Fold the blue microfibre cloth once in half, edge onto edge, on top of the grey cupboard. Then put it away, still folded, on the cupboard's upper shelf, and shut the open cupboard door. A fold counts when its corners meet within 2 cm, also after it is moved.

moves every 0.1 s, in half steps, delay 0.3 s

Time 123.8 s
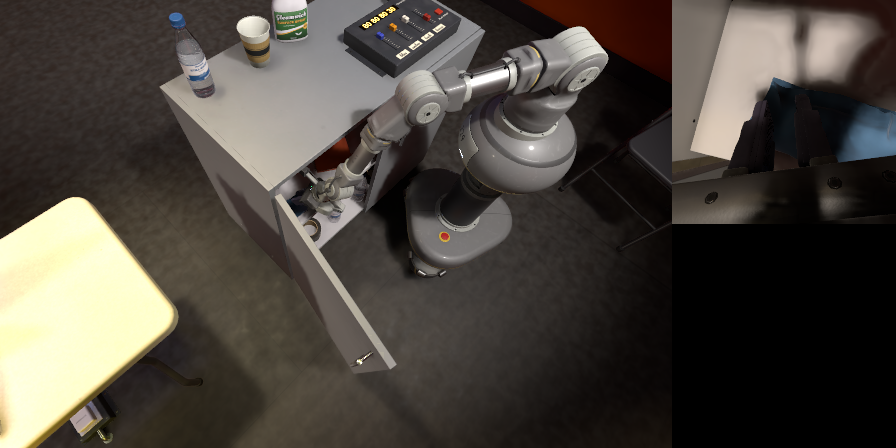C565 R478749391441576527544501590023e553633394

R530494501
hold
hold
hold
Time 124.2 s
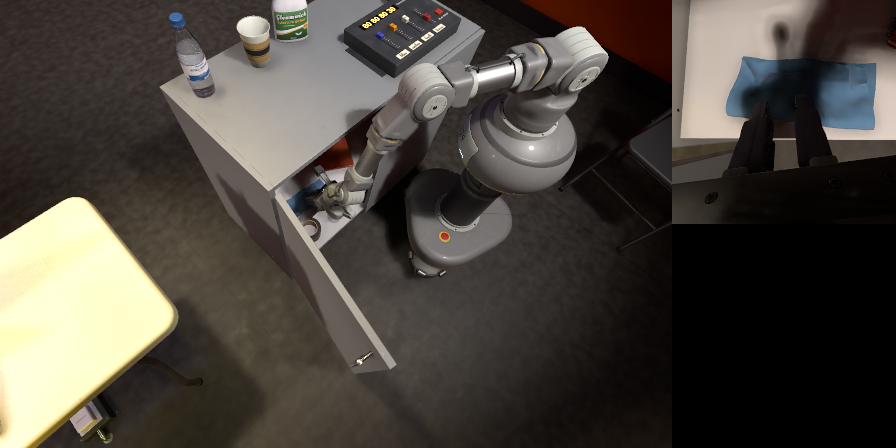C565 R490746390450579536559501581023e554626391

R477504503502490501478
R450510506502480504500
R423516508503470506500e497542521
R409518509504464509500e495556527
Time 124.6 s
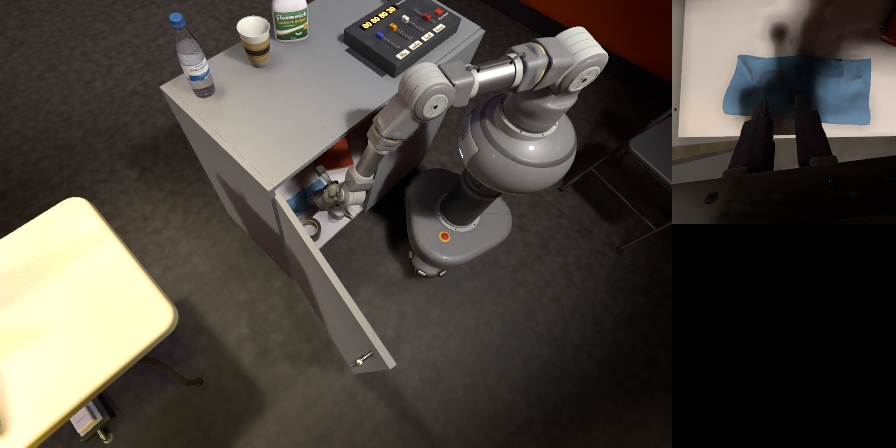C565 R490746390451579537560500580023e554625390

R401520511506460510500e500564528
R402522510506458510500
R419528508503464506500
R440536507501472503500
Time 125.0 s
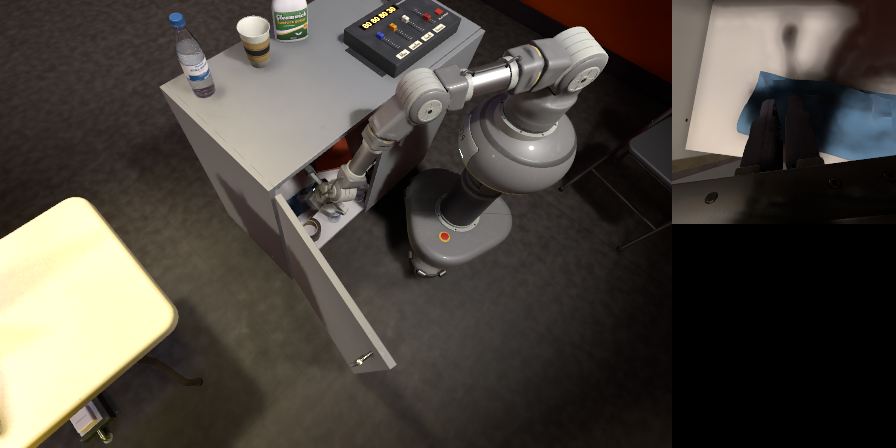C565 R479748392443576530547500588000e553631393

R462540506
R476542502498490499500
R486538501
R493534500
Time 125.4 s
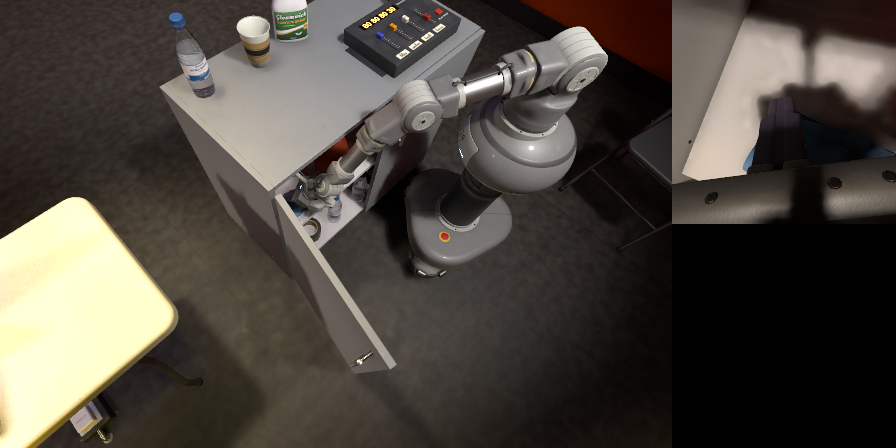C565 R466753393436574520529499596000e554642397

R496528500
R497522501
R497514501
hold
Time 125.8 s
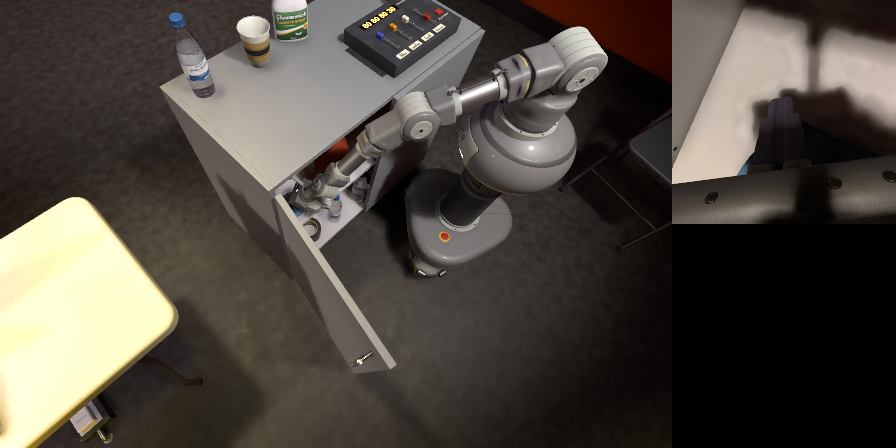C565 R464759394436575518527500596000e557653399

hold
hold
hold
R505488499501500503500
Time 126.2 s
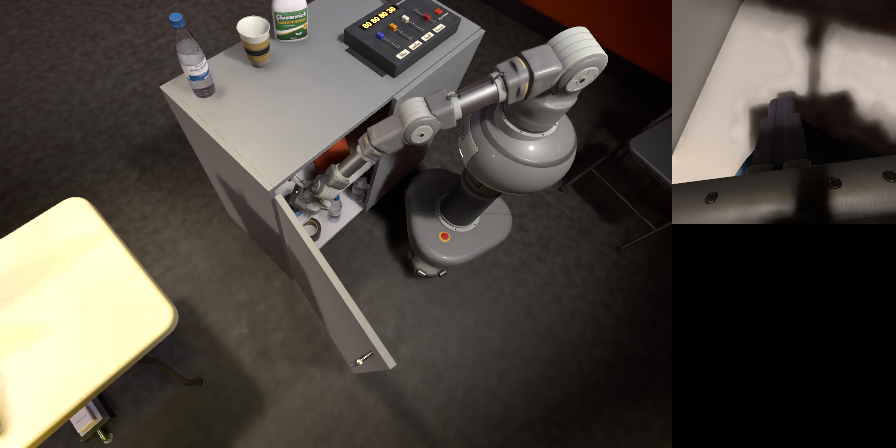C565 R463761394436575518526500596000e559658400

R511474497501502503500
R523456497501506503500
R534444497499512502500
R555444497500518500500e479394472
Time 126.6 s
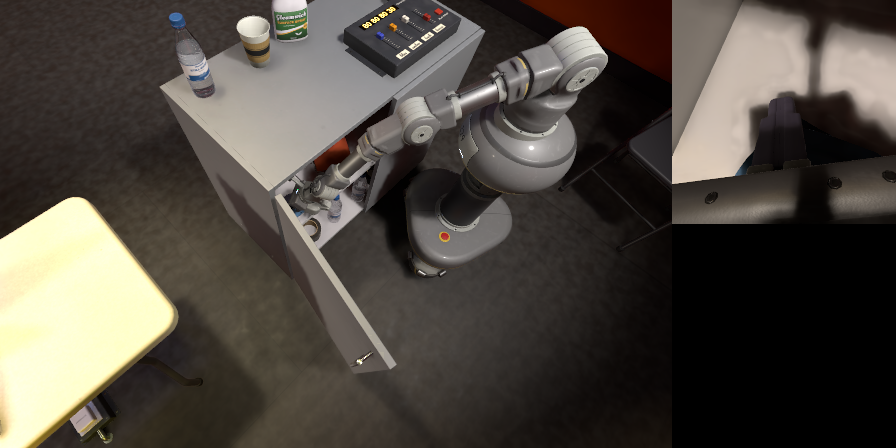C565 R464761394435574518526500596000e559658400

R571448498499526497500
R585460508499530495500
R595472521498532492500
R598482530496534491500
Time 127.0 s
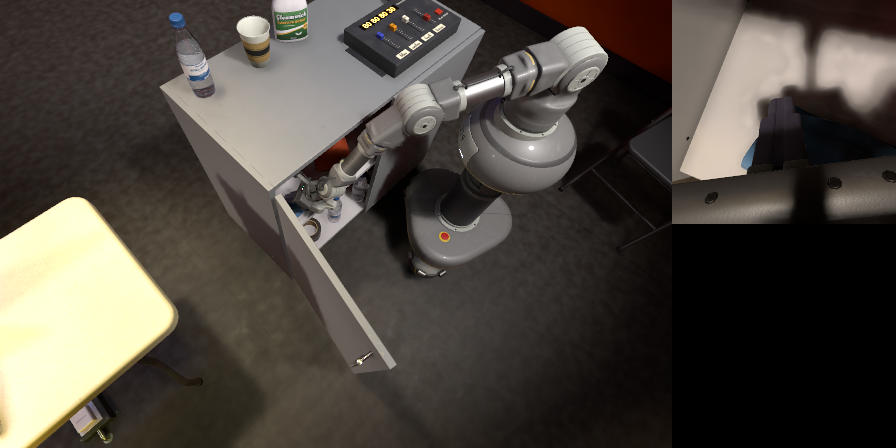C565 R469753393436573522533500595000e555643395

R596486533496532491500
R588488531496530491500
R575490526497526494500
R550494518
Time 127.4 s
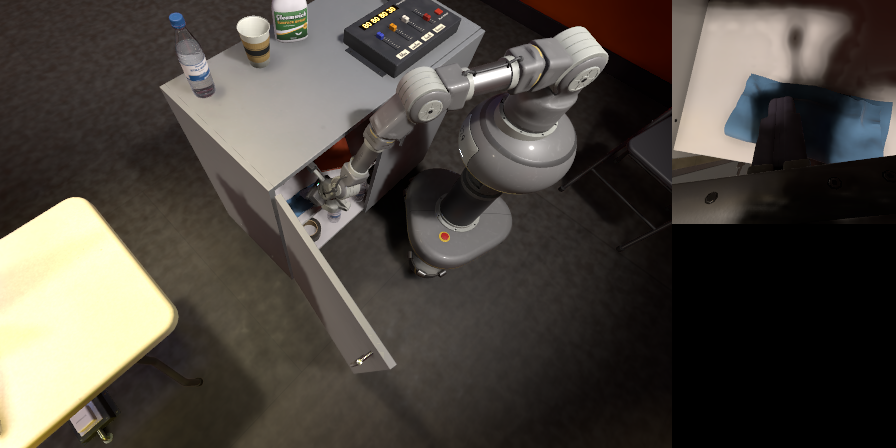C565 R484748396443576531548501588000e553630392

R529498510499510497500
hold
hold
hold
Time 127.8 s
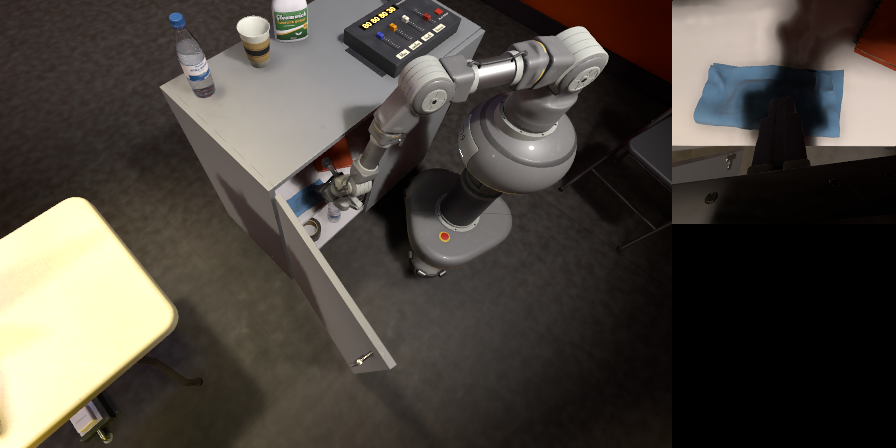C565 R495747399450578536559501581000e553623392

hold
R496506519502502501500
R491514539502504504500
R487524562504508505500e494530526
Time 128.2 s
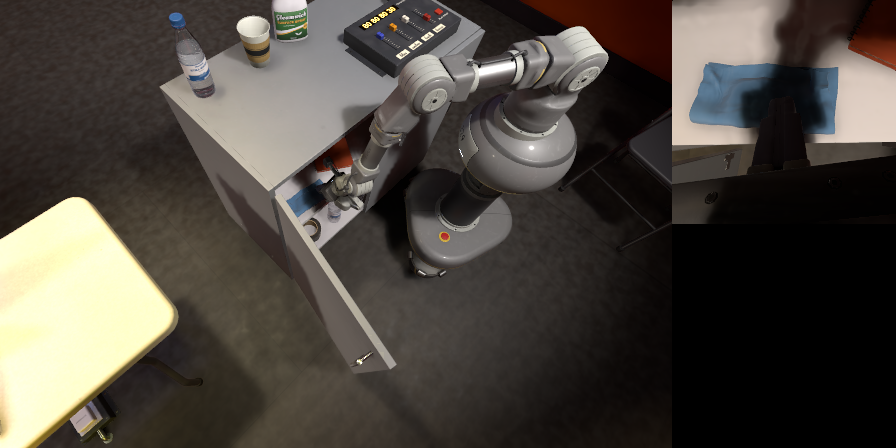C565 R496747400451579537560500580000e553622392

R485528573506510506500e493538531
R486532575506510506500e493544535
R487534569506508506500
R492538553
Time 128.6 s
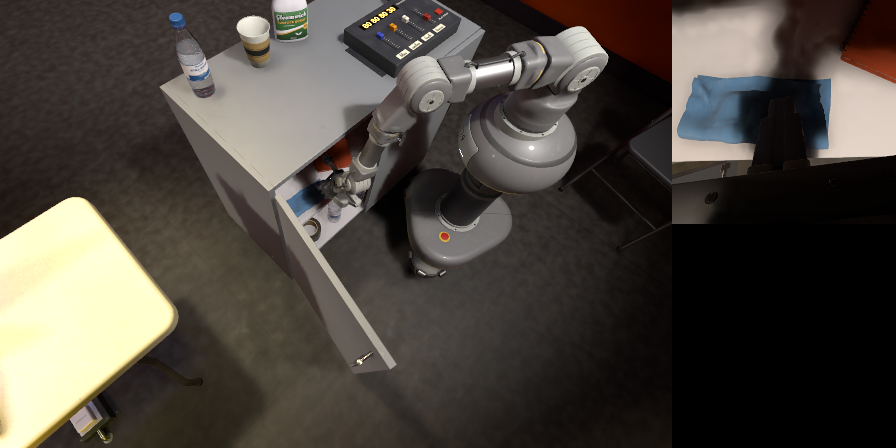C565 R494749406450577539562500578000e553625394

R495538536
R497536521
R500532516
R498526511
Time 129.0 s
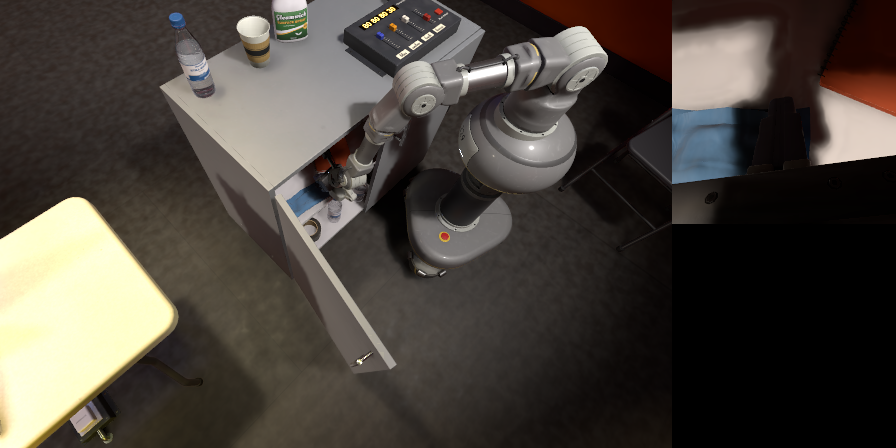C565 R493755417450575544565499576000e552632399

R500520507
R500512504
hold
hold
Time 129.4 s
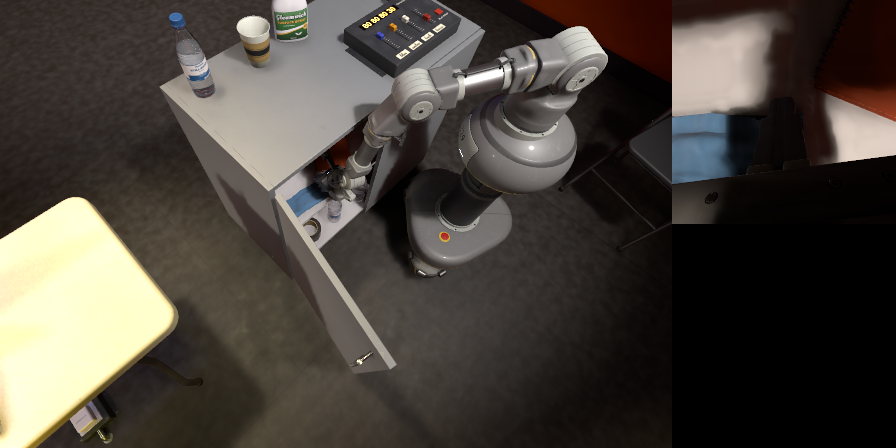C565 R492761419450575544566499576000e553638401

hold
R502486497499500502500
R504468489
R504452474
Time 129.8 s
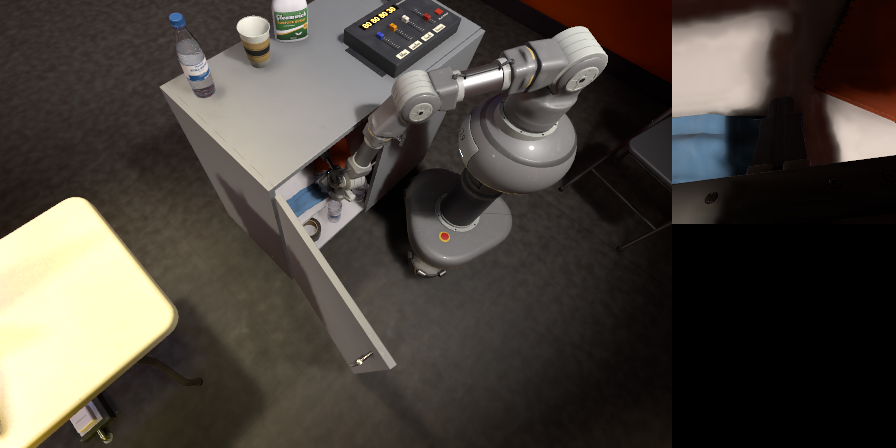C565 R492761419450575544566500576000e553639401

R505446456498498499500
R506452439498498496500
R506456422496496495500
R507462413497496494500
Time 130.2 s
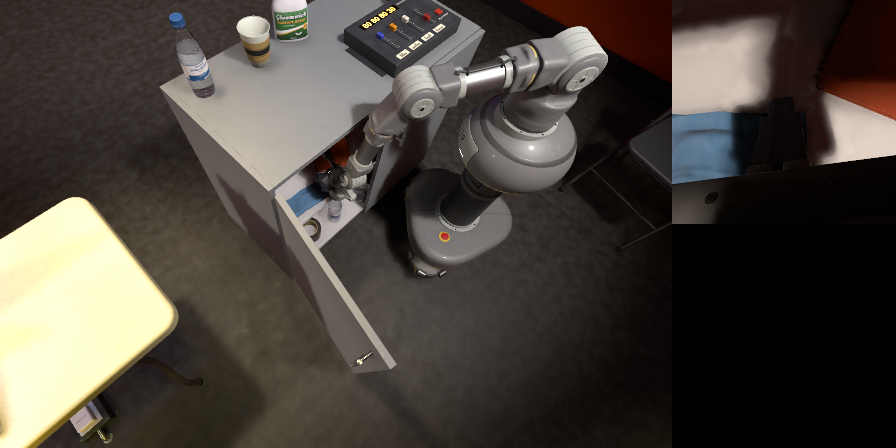C565 R493757417449574543565501576000e552635400

R506466411497496494500
R505470420497498494500e506474478
R505476431496498495500
R503484455
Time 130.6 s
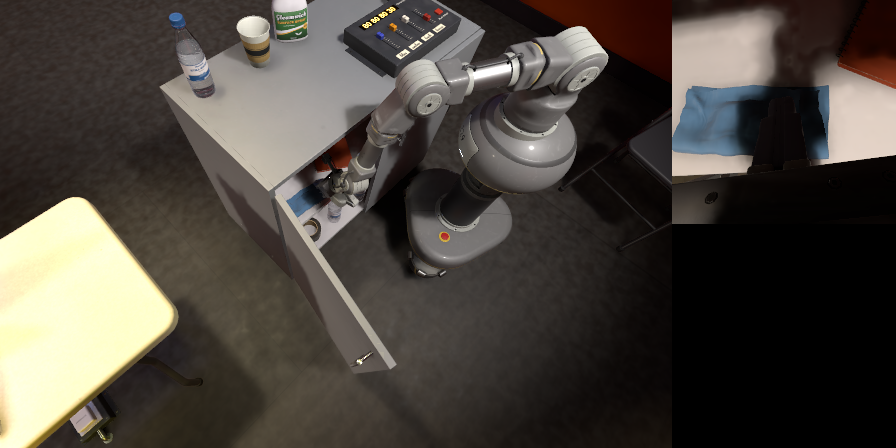C565 R494750405450577541564500577000e553627395

hold
R500496493
hold
hold
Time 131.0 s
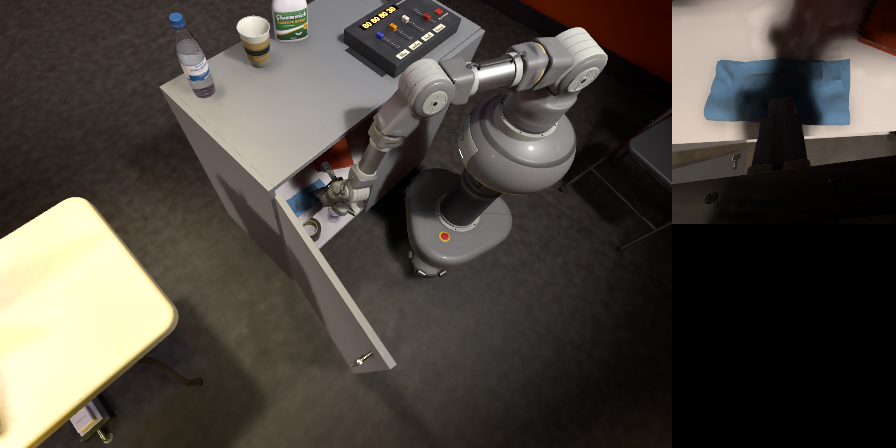C565 R494746395452578539563500578000e554624391

R523486481495510501500
R547472463488520505500
R574458441483532509500
R587450430481538509500
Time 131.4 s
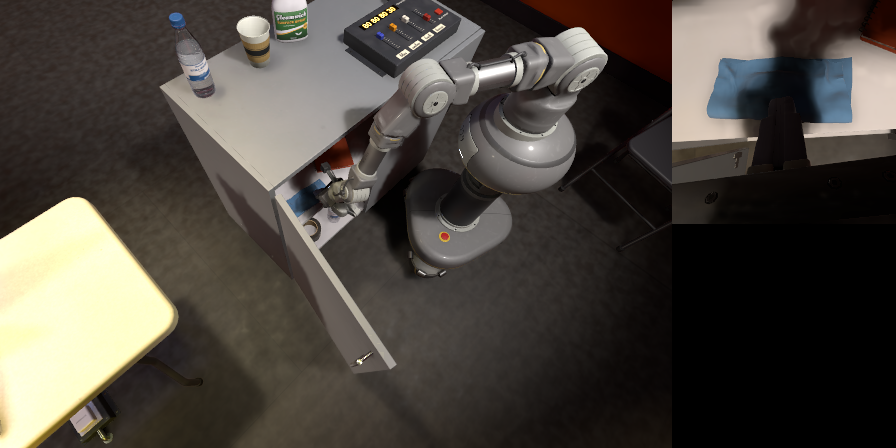C565 R494746394452579539563500578000e554624391

R586444428477540507500
R577434427474540505500
R561426436469540501500
R544416440467538497500e507414527
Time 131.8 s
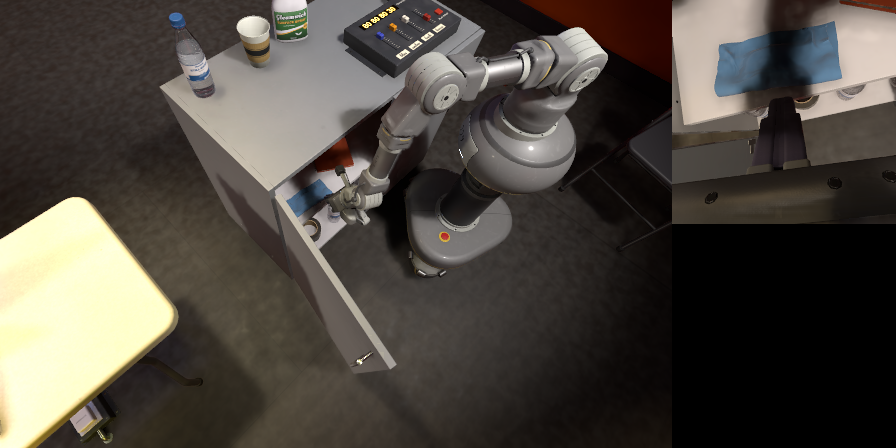C565 R505739385455580539575510566000e555616387

R532412445465536496500
R525408445465536493500
R525408445465534493500
R522406446462534494500
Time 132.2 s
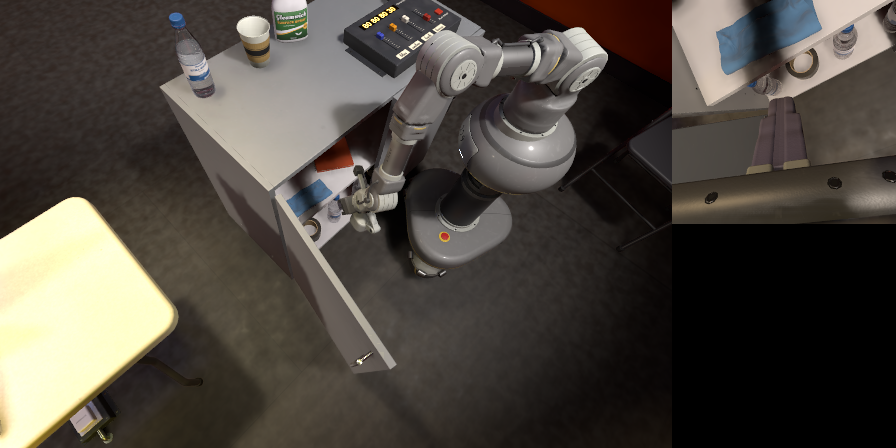C565 R514729375461585535585519548000e558603386

R522406446462534494500
R522406446462534494500
R522406446464534495500e520436549
R522408443464536495500e522440545
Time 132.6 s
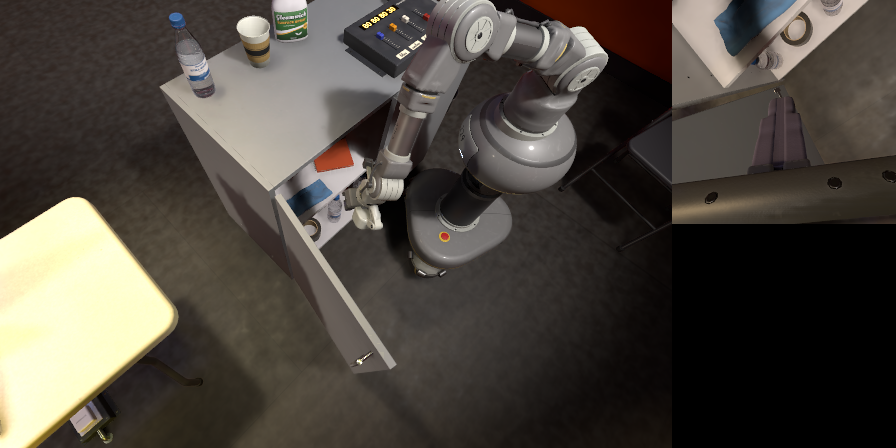C565 R519712365470593522594525524000e560590392

R521410436464534495500
R520414426465534493500
R521424405466534494500
R519434384468536495500
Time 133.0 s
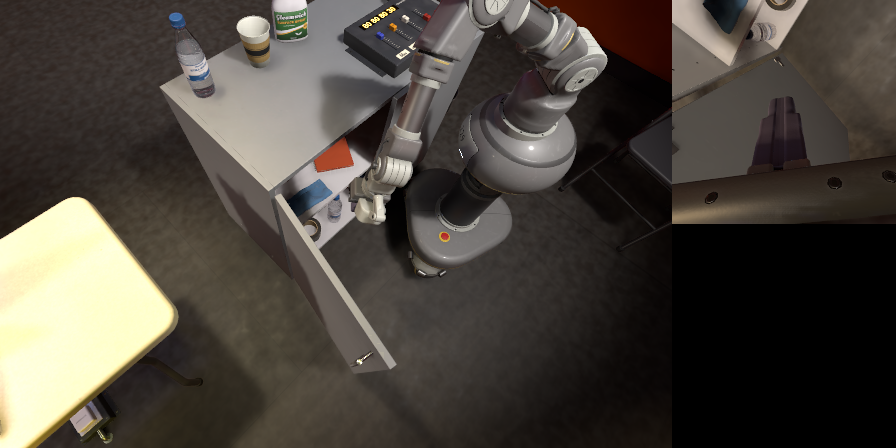C565 R522697356475596508597525500000e563578400

R518442367468536495500
R519446361470536496500
R517448360470534496500e510506450
R517448360470534496500e512508447
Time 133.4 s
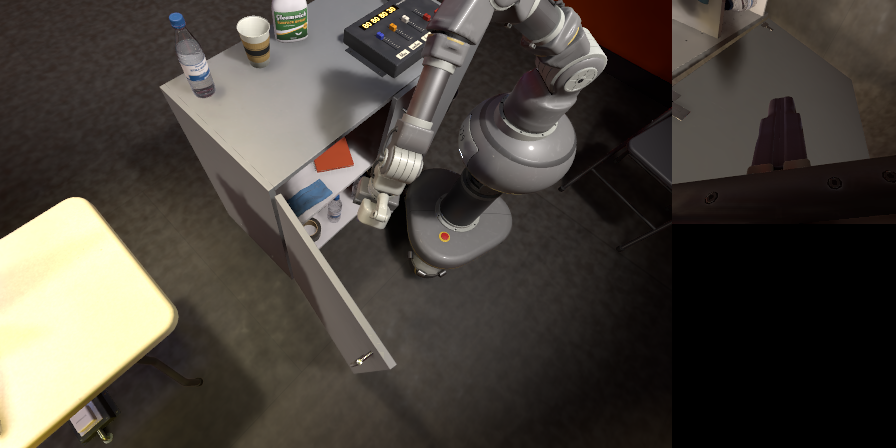C565 R525685340478597494595520476000e567572401

R517448360470534496500e513510445
R516446359469534498500e519508439
R517446357469534498500
R510448360469534498500
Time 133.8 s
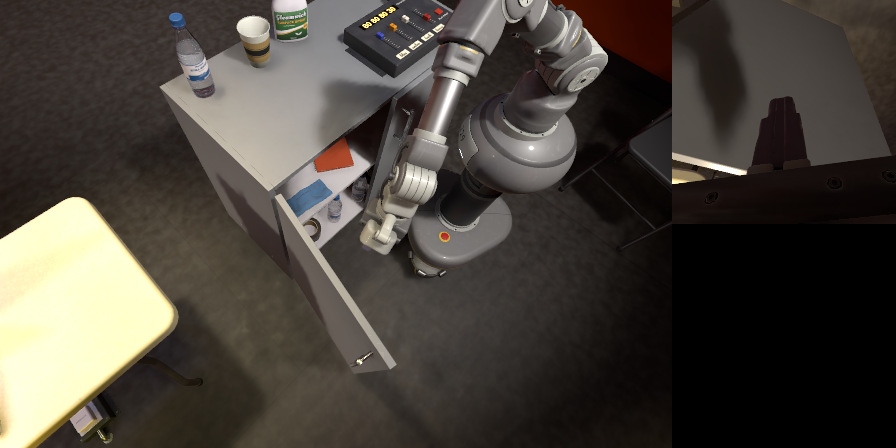C565 R527677317477596483588513455000e569573393

R486458369476528498500
R454468380482520499500
R419480392490512501500
R398494405
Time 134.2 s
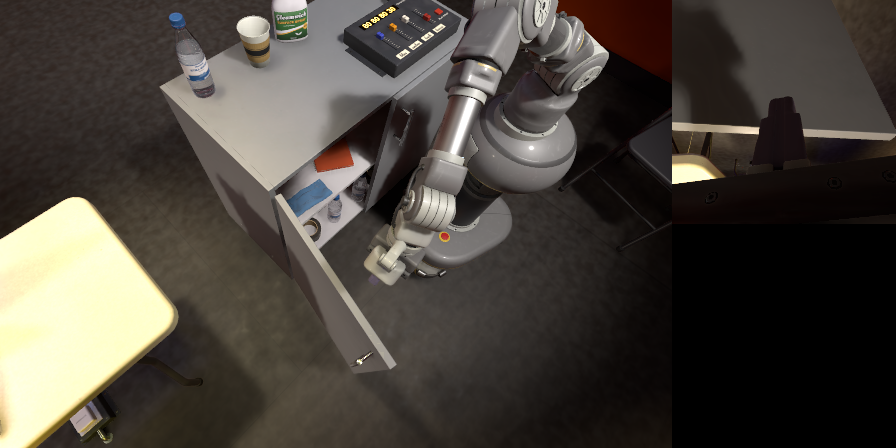C565 R529668295474592472578502437000e572574382

R401520424498502503500
R415548443
R445576468
R470590485
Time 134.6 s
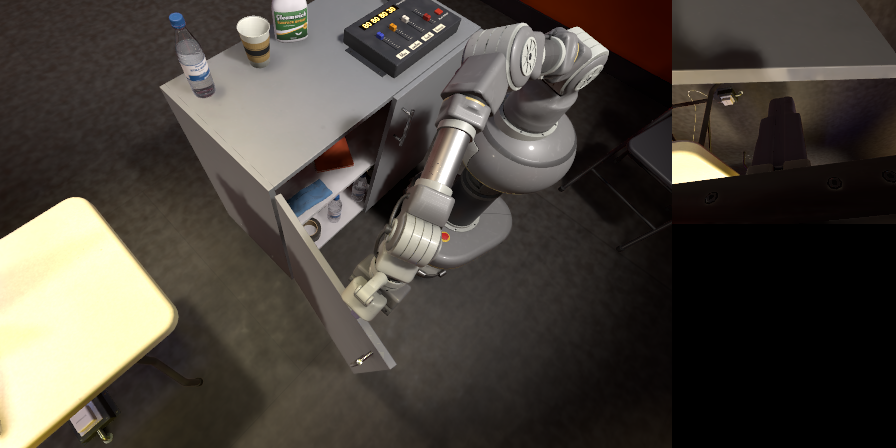C565 R517665277473591468573498432000e571588370

R488590497
R495580501
R499554502
hold
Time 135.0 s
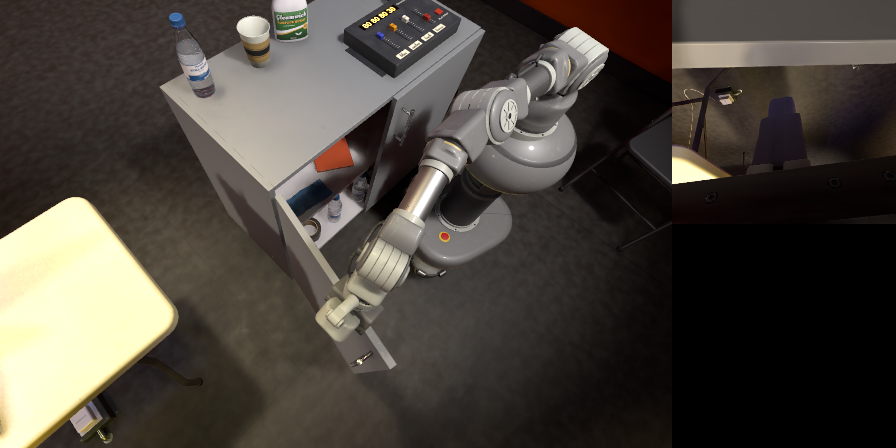C565 R508676271472591468573498432000e573609359

hold
hold
hold
hold
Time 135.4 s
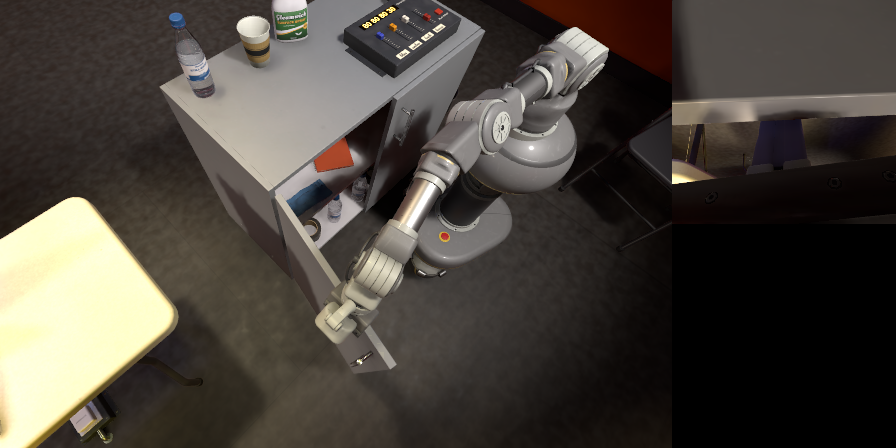C565 R508685271472591468573499432000e572615358

R507500504
R516502512502500501500
R536502526506500497500e484452532
R556502542510500492500e480434542
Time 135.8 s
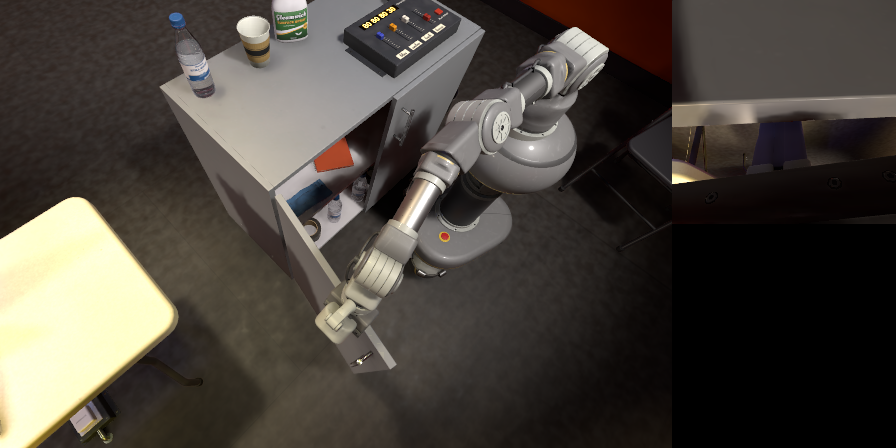C565 R508685271472590468573499432000e572615358

R577502562512500488500e481412552
R595502579513500486500
R602502595514500488500
R601502605515500486500
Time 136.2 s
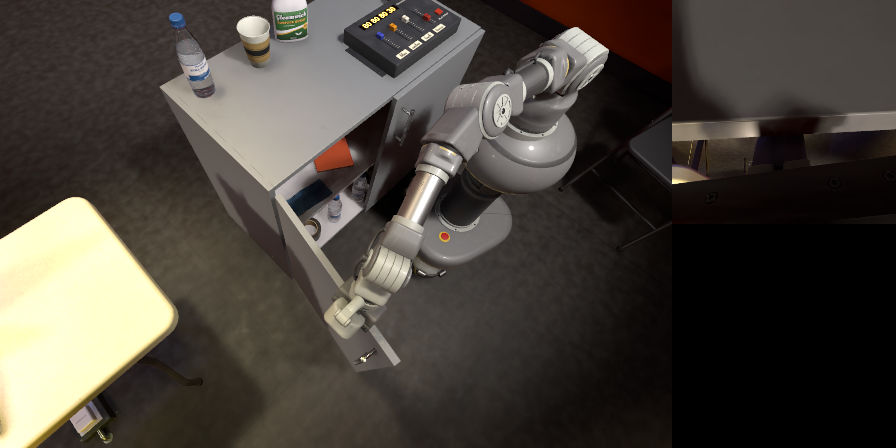C565 R514686275473592471573500432000e570608362

R597502612515500486500
R589500617515500486500
R582500622517500487500
R574500627517500487500e508434562
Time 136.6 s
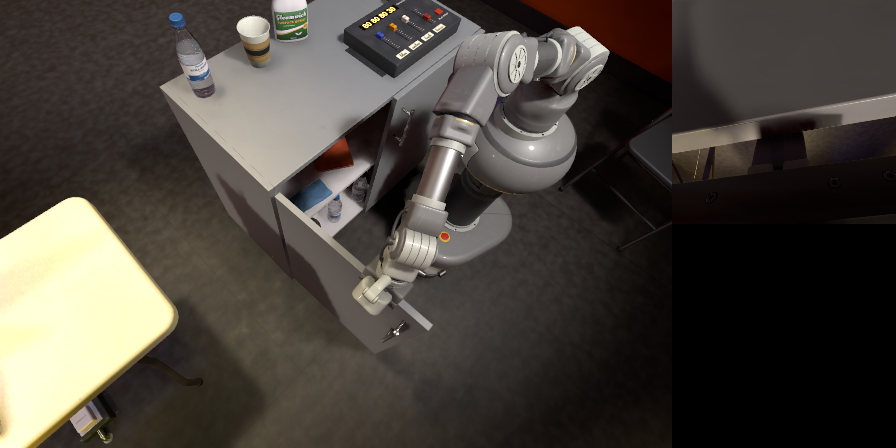C565 R530686290480595477573500432000e569591371

R565500631517500487500e505442566
R556500637517500487500e503448569
R546500638517500487500
R539500639515500486500
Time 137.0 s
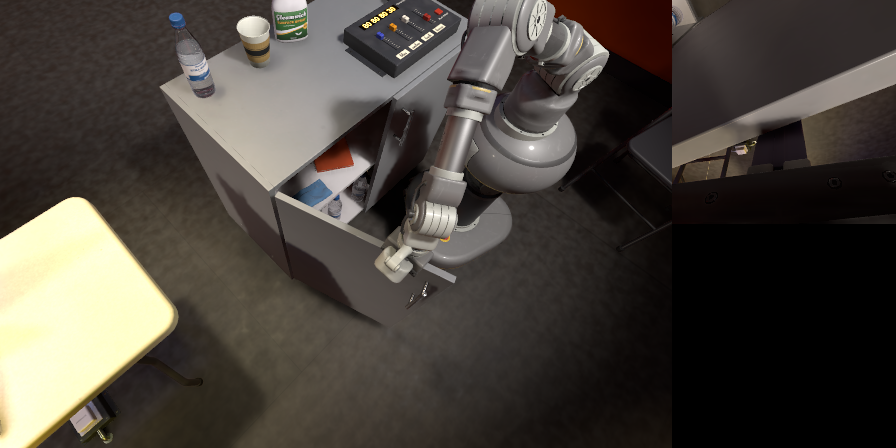C565 R543686309486598485573500432000e571577380

R528500642515500486500
R521500642515500486500
R511498643512500488500
R500498642510500492500e501474586
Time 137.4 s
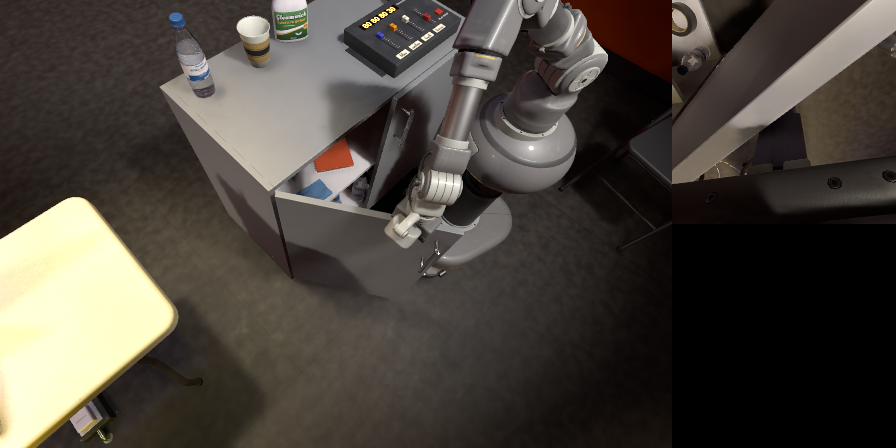C565 R551686331493600493573501432000e572569391

R490498640506500494500
R480498637
R471500633
R461500630
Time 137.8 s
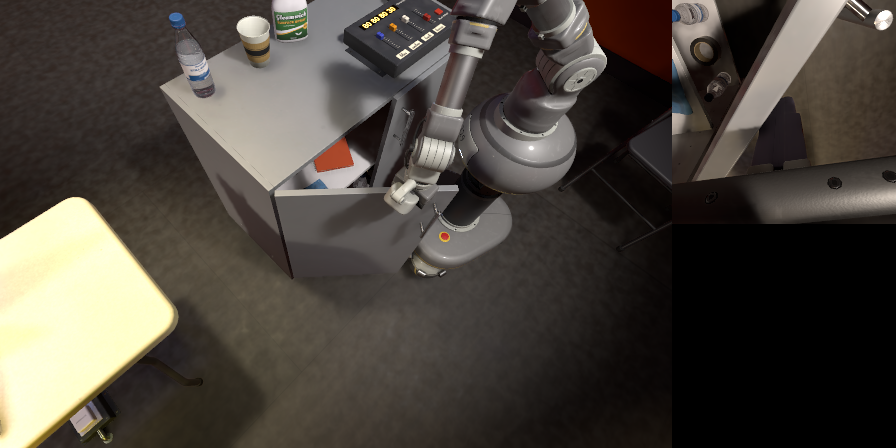C565 R553686351498600499573501432000e573563404

R455500620
R453498607
R454498594
R454498582e500510563
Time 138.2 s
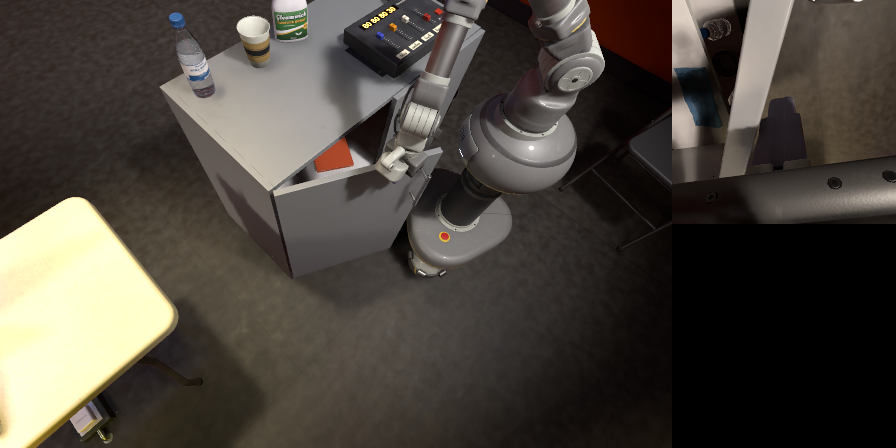C565 R549686373500600500573500432000e574560418

R457500570e498514555
R460500560
R462500552
R467500545
